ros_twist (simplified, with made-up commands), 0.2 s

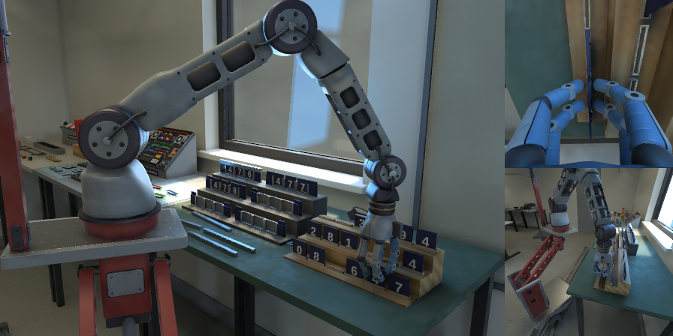R 83 -575 47, 1 0 -100, 43 -90 0, 13, tips 18 -15 147, 18 14 147, -18 14 146, -18 -15 147. Base. Camera -746 -1 516, 93 -29 -22, -30 -95 0

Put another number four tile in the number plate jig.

twist: {linear: {x: 0.000, y: 0.004, z: -0.008}, angular: {x: 0.00, y: 0.00, z: 0.00}}
gripper: {position: 0.014}
thumb: {thumb_x: 0.000, thumb_y: 0.000, thumb_z: 0.000}
index: {index_x: 0.000, index_y: 0.000, index_z: 0.000}
middle: {middle_x: 0.000, middle_y: 0.000, middle_z: 0.000}
ring: {ring_x: 0.000, ring_y: 0.000, ring_z: 0.000}
cmd_vel: {linear: {x: 0.000, y: 0.000}, angular: {z: 0.00}}
